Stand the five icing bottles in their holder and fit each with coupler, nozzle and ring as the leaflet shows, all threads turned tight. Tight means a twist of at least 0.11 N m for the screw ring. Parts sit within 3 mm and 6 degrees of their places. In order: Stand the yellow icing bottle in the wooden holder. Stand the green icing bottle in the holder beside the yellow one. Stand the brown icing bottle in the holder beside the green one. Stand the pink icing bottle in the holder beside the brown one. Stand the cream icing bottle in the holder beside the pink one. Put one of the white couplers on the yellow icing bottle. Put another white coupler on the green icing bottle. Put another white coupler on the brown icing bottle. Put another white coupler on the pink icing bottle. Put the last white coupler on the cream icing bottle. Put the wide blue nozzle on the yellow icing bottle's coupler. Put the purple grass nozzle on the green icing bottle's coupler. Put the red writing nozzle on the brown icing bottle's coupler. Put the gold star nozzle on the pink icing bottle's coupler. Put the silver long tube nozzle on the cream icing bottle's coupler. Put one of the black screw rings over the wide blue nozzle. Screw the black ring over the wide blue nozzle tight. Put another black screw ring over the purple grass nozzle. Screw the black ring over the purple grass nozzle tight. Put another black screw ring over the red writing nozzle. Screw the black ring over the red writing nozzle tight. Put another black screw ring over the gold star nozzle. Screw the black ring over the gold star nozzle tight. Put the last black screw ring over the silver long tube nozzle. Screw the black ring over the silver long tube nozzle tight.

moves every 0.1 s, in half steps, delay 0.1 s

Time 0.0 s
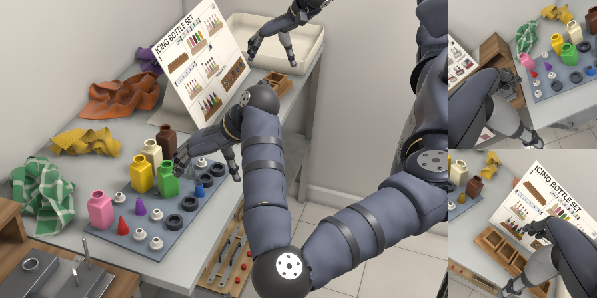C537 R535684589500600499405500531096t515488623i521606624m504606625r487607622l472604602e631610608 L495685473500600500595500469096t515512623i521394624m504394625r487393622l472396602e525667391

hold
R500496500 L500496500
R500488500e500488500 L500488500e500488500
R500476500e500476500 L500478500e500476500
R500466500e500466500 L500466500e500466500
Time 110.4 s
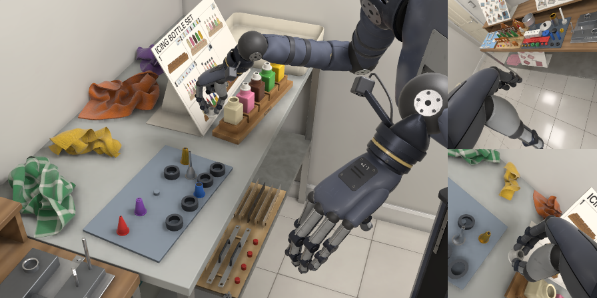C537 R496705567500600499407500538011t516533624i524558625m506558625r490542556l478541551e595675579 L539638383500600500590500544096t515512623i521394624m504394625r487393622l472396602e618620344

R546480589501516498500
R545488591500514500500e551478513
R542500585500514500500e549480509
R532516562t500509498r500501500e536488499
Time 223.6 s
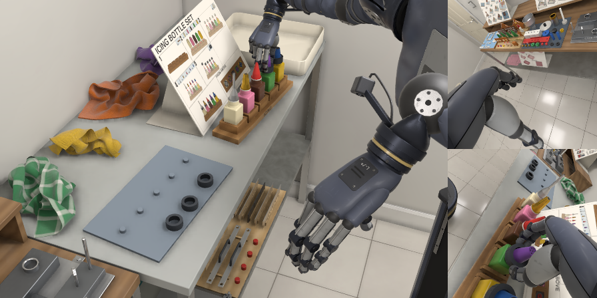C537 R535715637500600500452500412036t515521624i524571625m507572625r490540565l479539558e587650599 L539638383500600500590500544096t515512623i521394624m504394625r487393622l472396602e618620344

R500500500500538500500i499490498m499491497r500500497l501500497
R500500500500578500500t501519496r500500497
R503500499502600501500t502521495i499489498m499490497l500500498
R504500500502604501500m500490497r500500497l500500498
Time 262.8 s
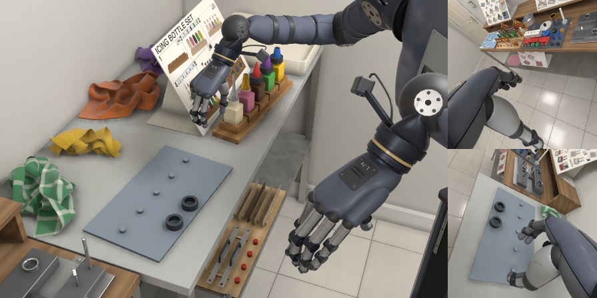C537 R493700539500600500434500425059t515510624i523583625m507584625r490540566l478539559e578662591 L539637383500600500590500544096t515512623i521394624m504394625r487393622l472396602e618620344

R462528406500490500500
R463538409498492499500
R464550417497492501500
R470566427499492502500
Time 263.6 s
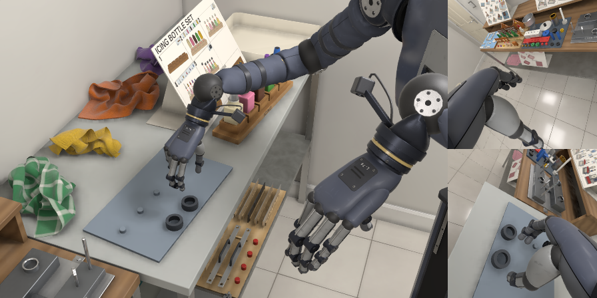C537 R481726509500600500442500419059t515510624i523583625m507584625r490540566l478539559e560675572 L539638383500600500590500544096t515512623i521394624m504394625r487393622l472396602e618620344

R499546497
R501522498
hold
R502500501
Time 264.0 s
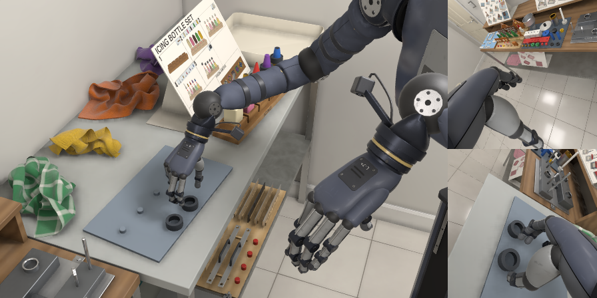C537 R480732508499600500442500419059t515510624i523583625m507584625r490540566l478539559e560676570 L539637383500600500590500544096t515512623i521394624m504394625r487393622l472396602e618620344

hold
R502506501t500507500i500495500m500495500
R502520501e505508489
R502530501i500495500m500495500e504510486
R502528501t500504500i500495500m500495500e502508489
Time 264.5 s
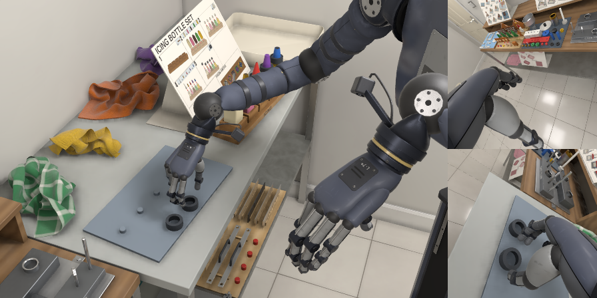C537 R481735509500600500441500419050t515515624i523579625m507580625r490540566l478539559e561678568 L539637383500600500590500544096t515512623i521394624m504394625r487393622l472396602e618620344

R502522501t500504500i500495500m500495500e500506493
R500514500i500495500m500495500e500504493
R500508500t500504500i500495500m500495500
R500502500500500500500t500504500i500495500m500495500
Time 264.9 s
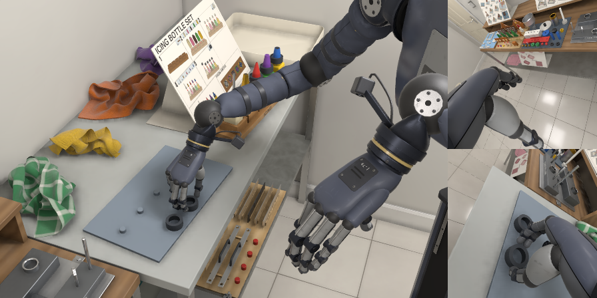C537 R481740509500600500442500419040t515519624i523573625m507574625r490540566l478539559e562678567 L539637383500600500590500544096t515512623i521394624m504394625r487393622l472396602e619620344

Rt500499500i500495500m500495500
Rt501502500i500499500m500499500
Rt501509499i500498500m500497499r500500498l501500499
Rt501516497i500497499m500496498r500500497l501500497
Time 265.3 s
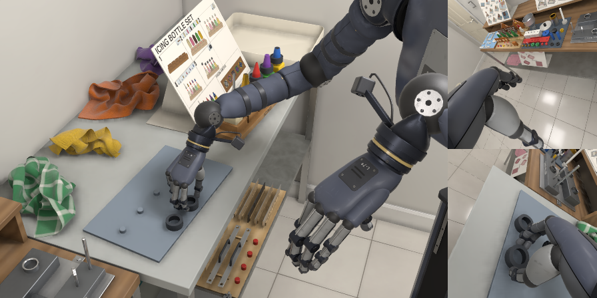C537 R481740509500600500442500419038t515518624i524570625m507571626r490540566l478539559e562678567 L539638383500600500590500544096t515512623i521394624m504394625r487393622l472396602e619620344

Rt501516497i499495499m500494498
R502502501t501516497i499492498m499492497r500500497
Rt501514497m499491497r500500497l501501497
hold
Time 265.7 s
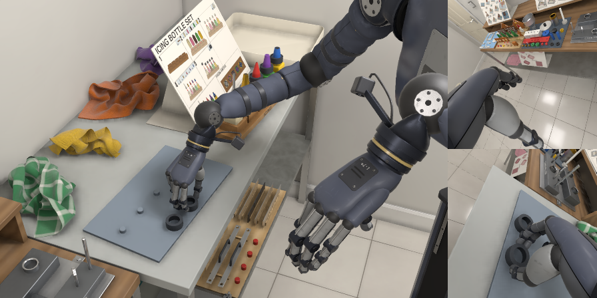C537 R481740509500600500442500419035t515521624i524571625m506572625r490540563l479539556e562678567 L539638383500600500590500544096t515512623i521394624m504394625r487393622l472396602e619620344

R500500500m500492498r500500497
Rt501515497r500500497l500500498
R500498500
R502482504
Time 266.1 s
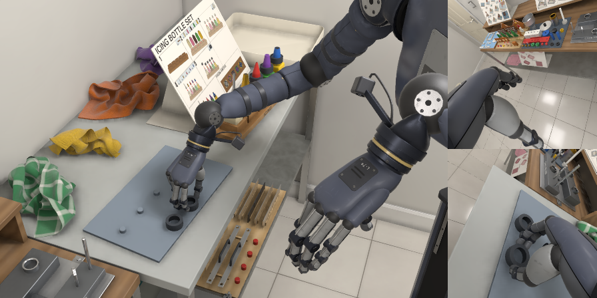C537 R481740509500600500442500419035t515521624i524571625m506571625r490540559l479540553e562678567 L539638383500600500590500544096t515512623i521394624m504394625r487393622l472396602e619620344

R506462513r500501498l500501498
R512444533500498500500
R521432553500496500500
R525432570500494500500r499501499l500501499
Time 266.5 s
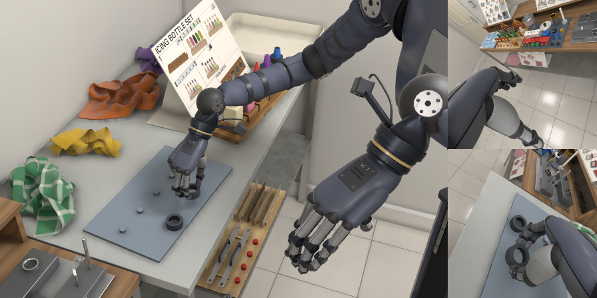C537 R484728516499600500443500418035t515521624i524571625m506571625r491541557l479541551e564673576 L539638382500600500590500544096t515512623i521394624m504394625r487393622l472396602e619620344

R530438577498492499500
R531442583499492497500e535450562
R530446584501492498500r500502499
R532450586500492500500
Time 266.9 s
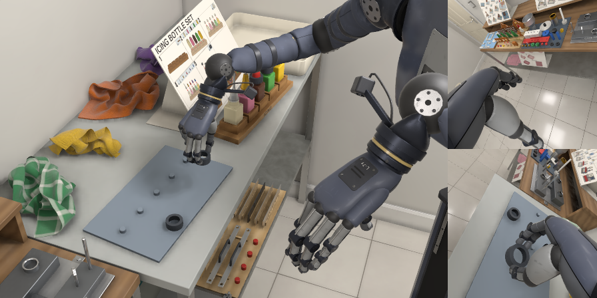C537 R490716533500600500447500415035t515521624i524571625m506571625r490542556l478542551e572662590 L539638383500600500590500544096t515512623i521394624m504394625r487393622l472396602e618620344

R533452587500492500500
R533452587501494498500
R532452588501492498500
R532452588501492498500
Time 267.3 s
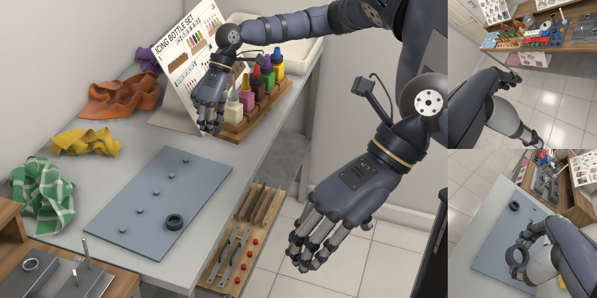C537 R497705552499600500452499412035t515521624i524571625m506571625r490543556l478542551e582654596 L539637383500600500590500544096t515512623i521394624m504394625r487393622l472396602e618620344

R532452588501492498500
R532452588501492498500
R532454588501492498500
R532454588501494498500
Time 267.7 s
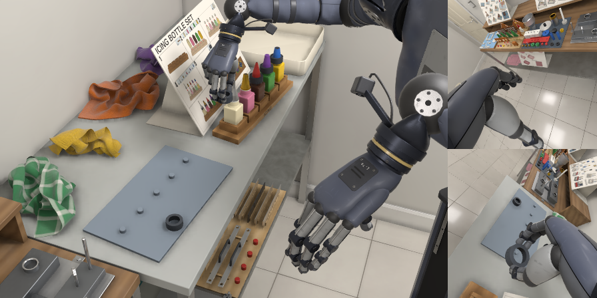C537 R505694571499600500458500409035t515521624i524571625m506571625r490543556l478541551e590651599 L539638383500600500590500544096t515512623i521394624m504394625r487393622l472396602e618620344

R534454589499494497500
R535458592499494497500
R535464592501494498500
R534480589501494498500
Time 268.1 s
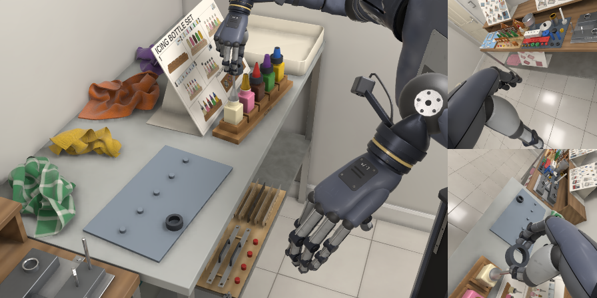C537 R512684590499600500463500407035t515521624i524571625m506571625r490543556l478541551e593648600 L539638383500600500590500544096t515512623i521394624m504394625r487393622l472396602e618620344

R532500586501496498500
R525528570
R521552550t500515497e503500499
R513560529500498500500e501504498
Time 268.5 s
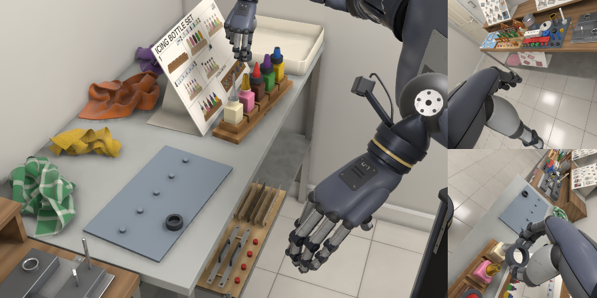C537 R517689605500600500464500407035t515521624i524571625m506571625r490543556l478542551e594647600 L539637383500600500590500544096t515512623i521394624m504394625r487393622l472396602e618620344

R506552513
R501532503
hold
hold
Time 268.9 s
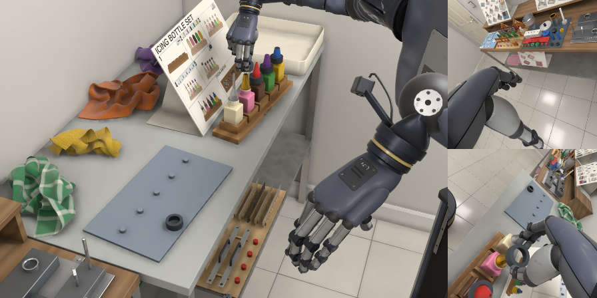C537 R518696607500600500465500406035t514521624i524571625m506571625r490543556l478541551e594648600 L539638383500600500590500544096t515512623i521394624m504394625r487393622l472396602e618620344

hold
hold
R500524500500486500500
R500548500501470498500
R500558500501464498500
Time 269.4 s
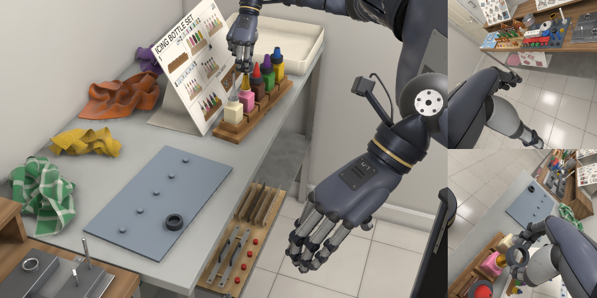C537 R518700607500600500472500404035t514521624i524571625m506571625r490543556l478541551e591648600 L539637383500600500590500544096t515512623i521394624m504394625r487393622l472396602e618620344

R500556500500462500500
R500548500500462500500
R500536500500466500500
R502524501500476500500
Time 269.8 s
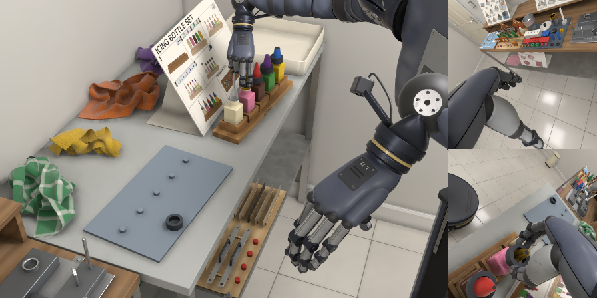C537 R518711607500600500500500400035t514521624i524571625m506571625r490543556l478541551e582649599 L539637383500600500590500544096t515512623i521394624m504394625r487393622l472396602e618620344

R503514499500486500500
hold
hold
R500502500500544500500
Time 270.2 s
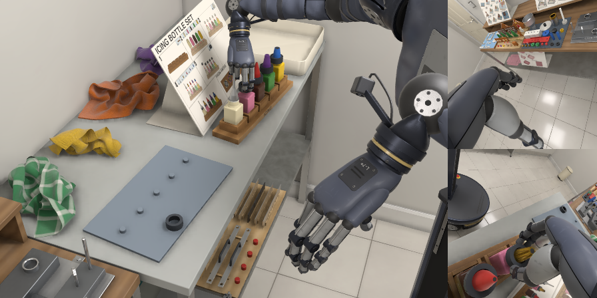C537 R518714607500600500509500400035t514521624i524571625m506571625r490543556l478541551e580649599 L539638383500600500590500544096t515512623i521394624m504394625r487393622l472396602e618620344

R498502499500590500500e578530487
R500502500500608500500
R500502500500610500500
R499502502502610501500
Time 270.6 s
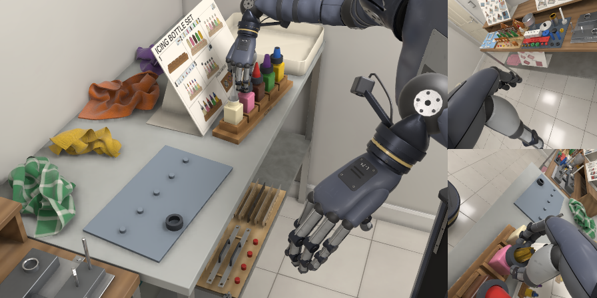C537 R518714607501600500450500414035t514521624i524570625m506571625r490543556l478541551e599656595 L539637383500600500590500544096t515512623i521394624m504394625r487393622l472396602e618620344

R499502502502610501500t503515497m500492498
R499500502499606502500e574536452
R501502503499604502500e556550440
R501502503502604501500e537558433
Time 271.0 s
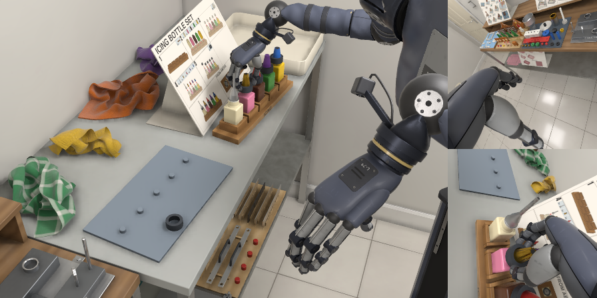C537 R518714607501600500403501476035t515521624i524570625m506571625r490543556l478541551e614664585 L539638382500600500590500544096t515512623i521394624m504394625r487393622l472396602e618620344

R501500503502604501500
R501502503500606500500e487574419
R501502503500608500500
R502502501501608498500
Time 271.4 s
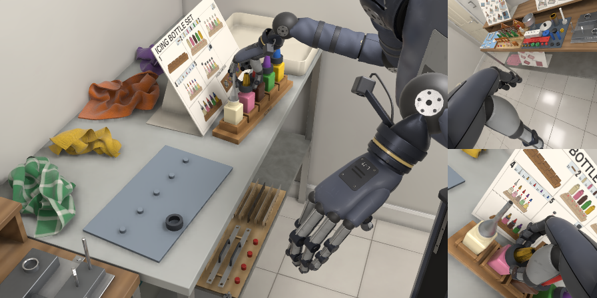C537 R518714607500600499414500551035t515521624i524570625m506571625r490543556l478541551e612679568 L539637383500600500590500544096t515512623i521394624m504394625r487393622l472396602e618620344

R502500501501608498500
R500500500501608498500
R500500500501606498500
R501500498501572498500
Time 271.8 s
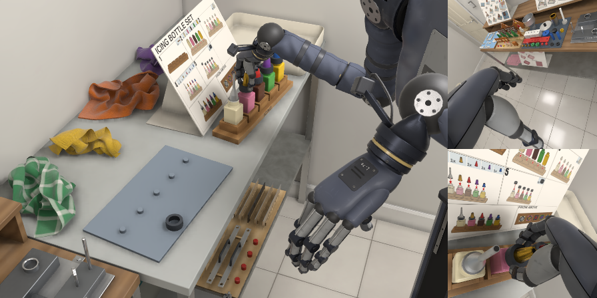C537 R518714607499600500477500597035t515521624i524570625m506571625r490543556l478541551e593690552 L539638383500600500590500544096t515512623i521394624m504394625r487393622l472396602e618620344

R500500500501530498500
hold
hold
hold
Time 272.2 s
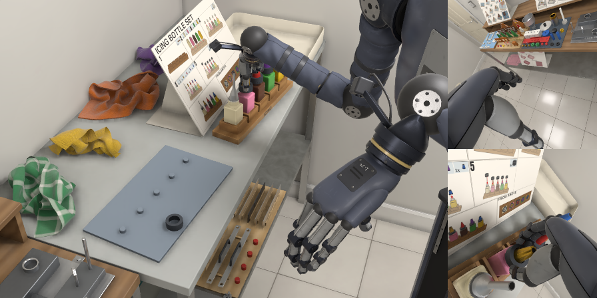C537 R518714607500600500500500600035t515521624i524570625m506571625r490543556l478541551e588691551 L539638383500600500590500544096t515512623i521394624m504394625r487393622l472396602e618620344

R500500500
Rt500509498i499495499m500496499
R501498498t500502500i500499500m500499500
R503496499t500499500i500501500m500501500
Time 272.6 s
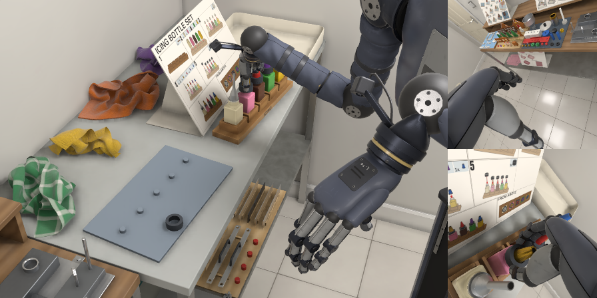C537 R518714607500600500500500600036t515520624i524571625m506571626r490543556l478541551e588691551 L539638382500600500590500544096t515512623i521394624m504394625r487393622l472396602e618620344

R503494499t500498500i500503500m500503500
R501494498500484500500t500497500i500504500m500504500
R500498500500442500500t500496500i500505500m500505500r500499501l500499501e563486532
R503500499498406499500i500504500r500499502
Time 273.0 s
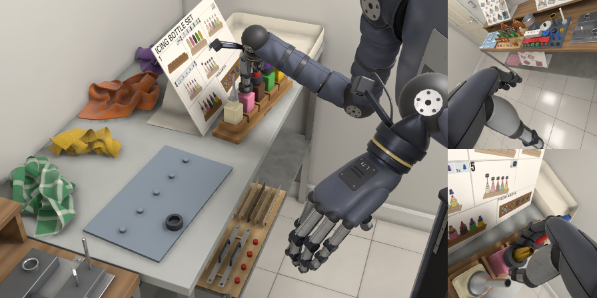C537 R518713607500600500490500599042t515517624i524574625m506575626r490543556l478541551e594690553 L539638383500600500590500544096t515512623i521394624m504394625r487393622l472396602e619620344

R504498500500394500500t500499500r500498506l500499504
R502498501499392502500r500499504l500499504
R499498502499392502500r500497504l501499506
R499500502499392502500r500498503
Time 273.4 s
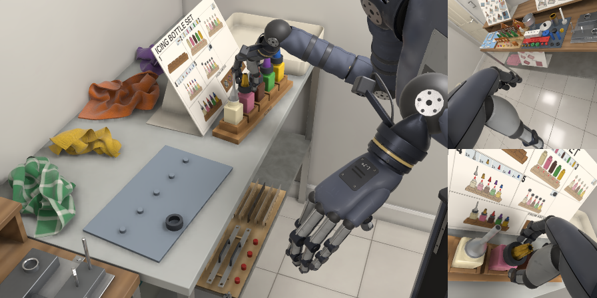C537 R519713607501600500422501563047t515516624i524577625m506578626r490541561l478540555e613678569 L539637383500600500590500544096t515512623i521394624m504394625r487393622l472396602e618620344

R499500502499394502500r500499503l501499504
R499498502497396501500r500500502l500500502e500424580
R499498502497396501500r500500502
R497498501499396502500r500501501l500500501
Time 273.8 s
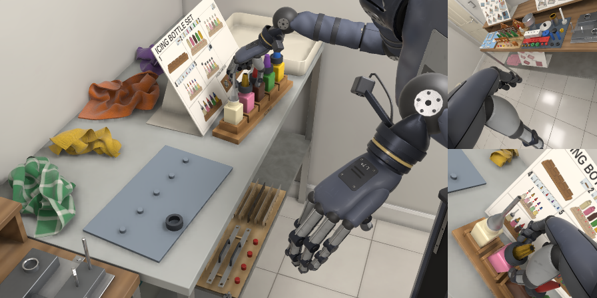C537 R519713607501600500401501490047t515516624i524578625m506578626r490539564l479539559e614662586 L539637383500600500590500544096t515512623i521394624m504394625r487393622l472396602e619620344

R497500501499396502500r500501501
R497502501497394501500r500501501
R497502501498392499500
R498502499500392500500
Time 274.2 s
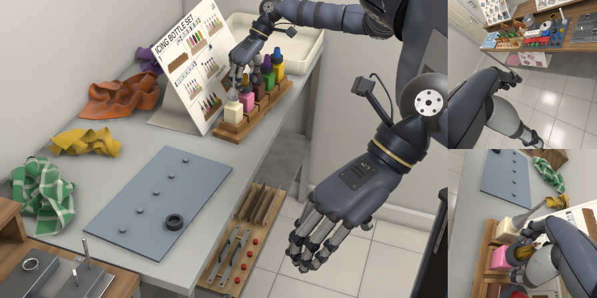C537 R518713607500600500437500422047t515516624i524578625m506578626r490540565l479539560e597655596 L539638383500600500590500544096t515512623i521394624m504394625r487393622l472396602e619620344

R497502498500392500500
R499502497500402500500
R500498500500442500500
R502498501500480500500
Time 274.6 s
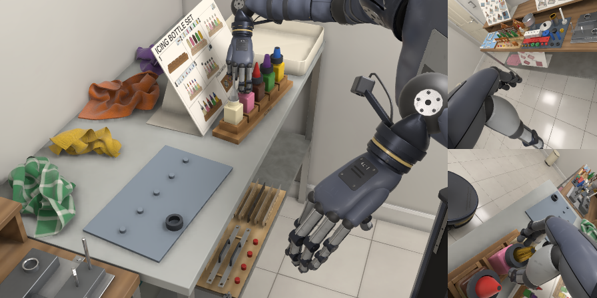C537 R518714607500600500506500400047t515516624i524578625m506578626r490540566l479539560e580649599 L539638383500600500590500544096t515512623i521394624m504394625r487393622l472396602e619620344

hold
hold
Rt500505500i500495500m500494499
R498502499
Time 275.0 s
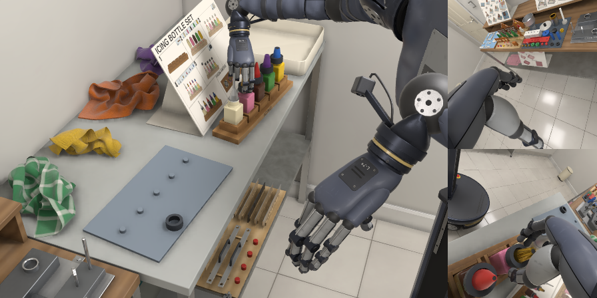C537 R518713607500600500509500400047t515516624i524578625m506578626r490540566l479539560e580649599 L539637383500600500590500544096t515512623i521394624m504394625r487393622l472396602e618620344

Rt500505500i500495500m500494500
Rt500504500i500495500m500501500
Rt500499500i500495500m500501500
Rt500501500i500499500m500498500
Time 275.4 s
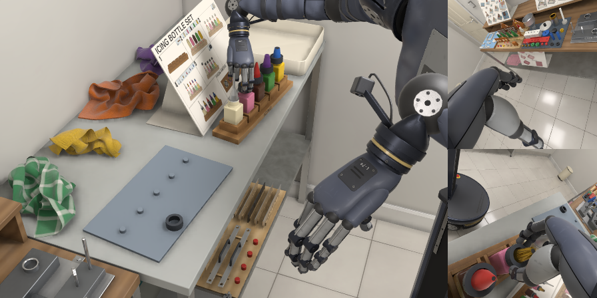C537 R518714607500600500509500400038t515520625i524572626m506574625r490540566l479539560e580649599 L539638383500600500590500544096t515512623i521394624m504394625r487393622l472396602e618620344

Rt500507499i499498499m500495499r500500499l500500499
Rt501513498i499496499m500493499r500500497l501500497
R500500500500510500500t501511498m500495498
R500500500500550500500t501511498i499495499m500494498r500500497
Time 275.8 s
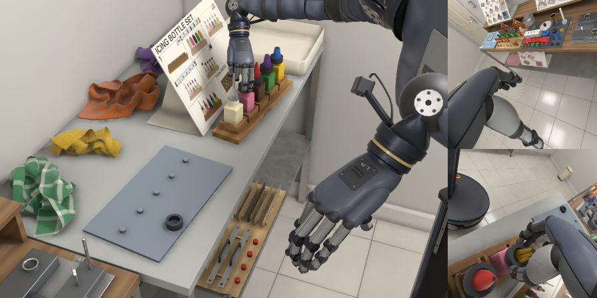C537 R518714607500600500508500400036t515521624i524571625m507572625r490540564l479539558e581649599 L539638383500600500590500544096t515512623i521394624m504394625r487393622l472396602e618620344

R499500497500588500500i499494499r500500497l501500497
R501500498500604500500t501511498m500493499
R502500501500608500500t501513497m499493498r500500497e598534471
R501500503500608500500t501515497i499493499m499492498r500500497l500500498
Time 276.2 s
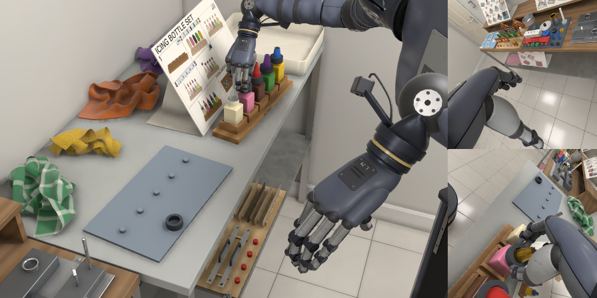C537 R518714607501600500447500415036t515521624i524571625m507572625r491540561l480539555e599657594 L539637383500600500590500544096t515512623i521394624m504394625r487393622l472396602e618620344

R499502502502608501500l500500498
R499502502502606501500r500501498e573532454
R502502501500602500500l500501498e551554437
R500502500499602502500
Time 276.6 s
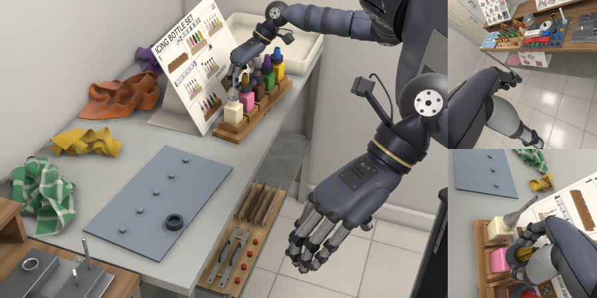C537 R518714607501600500402501478035t515521624i524571625m506572625r491540558l479539553e614665584 L539638382500600500590500544096t515512623i521394624m504394625r487393622l472396602e618620344

R499502502500604500500r499501499e509568425
R499502502500604500500
R501502503501608498500
R501502503501610498500r500501499l500501499
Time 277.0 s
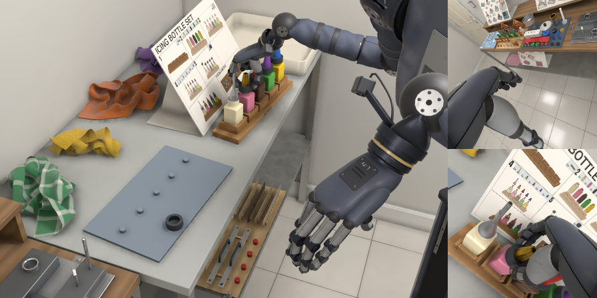C537 R518714607500600499415500553035t515521624i524571625m506572625r490541557l479540552e612680567 L539637383500600500590500544096t515512623i521394624m504394625r487393622l472396602e618620344

R501502503501608498500
R502502501501608498500
R502502501501604498500
R502502501502568497500
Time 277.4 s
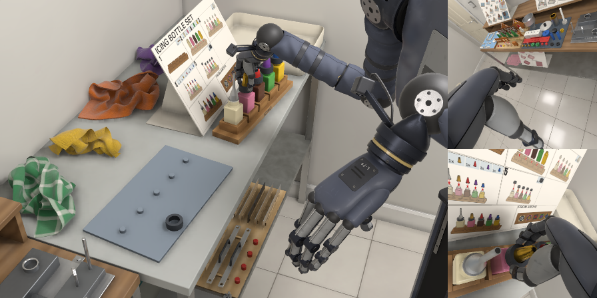C537 R518714607499600500479500598035t515521624i524571626m506572625r490542556l478541551e592691551 L539638383500600500590500544096t515512623i521394624m504394625r487393622l472396602e618620344

R502502501500526496500
hold
hold
hold
